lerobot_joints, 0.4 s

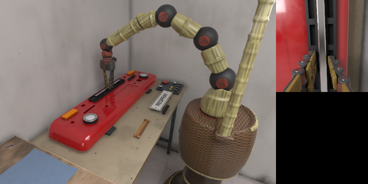R joints -1 33 23 67 0 57 -90, 732 11 931, -1 0 -100, 100 0 -1, 25. Torso joints 192. Base. Camera 69 958 1471, 37 -81 -46, -90 -43 3
{"j1.pos": -0.8, "j2.pos": 32.6, "j3.pos": 23.5, "j4.pos": 66.9, "j5.pos": 0.1, "j6.pos": 57.5, "j7.pos": -89.6, "grip.pos": 19, "t1.pos": 192.2, "forward.pos": 0.0, "left.pos": 0.0, "turn_left.pos": 0.0}

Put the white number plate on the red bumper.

{"j1.pos": -0.8, "j2.pos": 31.9, "j3.pos": 23.1, "j4.pos": 67.0, "j5.pos": 0.0, "j6.pos": 58.0, "j7.pos": -89.4, "grip.pos": 19, "t1.pos": 192.2, "forward.pos": 0.1, "left.pos": 0.0, "turn_left.pos": 0.0}
